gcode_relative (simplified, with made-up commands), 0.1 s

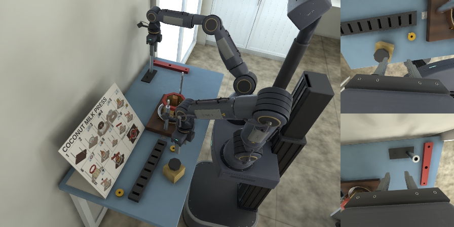R 592 -381 207, 0 1 -100, -13 -99 -1, 41. L 323 214 145, 0 0 -100, -37 -93 0, 52. Base. Camera 303 865 1005, 9 -69 -72, -98 -19 7

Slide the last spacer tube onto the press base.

T1 G91 G1 X6.7 Y-16.5 Z-2.7
